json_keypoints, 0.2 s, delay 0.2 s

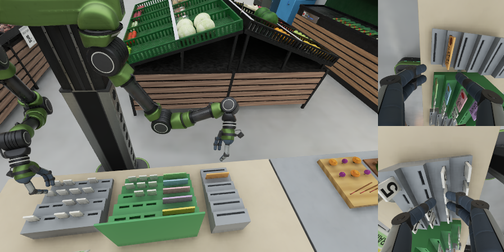R 367 -100 957, 15 27 -95, -99 2 -15, 18, tips 0 -18 145, 12 17 146, -12 17 147. L 278 681 1018, 17 -17 -97, 98 5 17, 56, tips 0 37 145, 12 -36 147, -12 -35 146. Base. Camera 763 442 1730, -68 11 -72, 10 99 5
{"right": {"points": [348.8, -132.3, 1071.2, 385.6, -100.8, 959.8, 347.9, -100.0, 954.1], "thumb": [0.0, -18.1, 145.4], "index": [11.5, 17.2, 146.5], "middle": [-11.5, 17.2, 147.1]}, "left": {"points": [257.6, 701.3, 1133.9, 315.5, 682.5, 1023.8, 241.0, 679.1, 1011.2], "thumb": [0.0, 37.0, 145.2], "index": [11.5, -36.0, 146.8], "middle": [-11.5, -35.4, 146.3]}, "base": [0.0, 0.0, 0.000]}

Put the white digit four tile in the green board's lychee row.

{"right": {"points": [344.7, -155.7, 1053.9, 381.9, -124.6, 942.5, 344.2, -123.8, 936.6], "thumb": [0.0, -18.3, 145.4], "index": [11.5, 17.3, 147.3], "middle": [-11.5, 17.3, 147.1]}, "left": {"points": [257.8, 701.5, 1133.8, 315.8, 682.8, 1023.7, 240.9, 679.4, 1011.0], "thumb": [0.0, 37.3, 145.3], "index": [11.5, -36.1, 146.7], "middle": [-11.5, -35.6, 146.2]}}
